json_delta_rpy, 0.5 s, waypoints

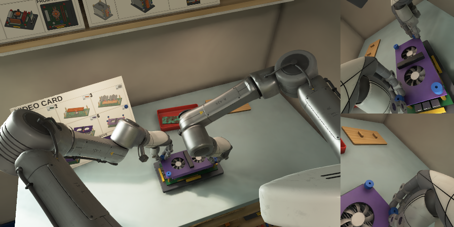R 525 -85 905, 0 0 -100, 30 -96 0, 7, tips 17 40 133, 26 66 136, 6 61 134, -11 47 60. L 601 100 904, 1 1 -100, -29 96 0, 8, tips 17 -40 134, 26 -63 135, 6 -64 134, -11 -45 62. Base. Camera 33 224 1734, 67 -19 -72, -31 -95 -3

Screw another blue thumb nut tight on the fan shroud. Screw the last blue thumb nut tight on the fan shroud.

{"right": {"position": {"x": 2.9, "y": -1.5, "z": -0.3}, "rotation": {"roll": -0.2, "pitch": -0.2, "yaw": -66.3}, "grip": 0.00, "thumb": {"thumb_x": -0.3, "thumb_y": -0.1, "thumb_z": 0.3}, "index": {"index_x": -0.3, "index_y": -0.1, "index_z": 0.4}, "middle": {"middle_x": 0.1, "middle_y": 0.3, "middle_z": 0.2}, "ring": {"ring_x": 0.0, "ring_y": -0.1, "ring_z": 0.1}}, "left": {"position": {"x": 2.8, "y": -0.8, "z": 0.2}, "rotation": {"roll": -0.3, "pitch": 0.2, "yaw": -66.3}, "grip": 0.06, "thumb": {"thumb_x": -0.1, "thumb_y": -0.2, "thumb_z": -0.8}, "index": {"index_x": 0.0, "index_y": -0.1, "index_z": -0.2}, "middle": {"middle_x": 0.0, "middle_y": 0.0, "middle_z": 0.3}, "ring": {"ring_x": 0.0, "ring_y": -0.4, "ring_z": -0.6}}, "base": {"forward": -0.1, "left": 0.2, "turn_left": 0.0}}
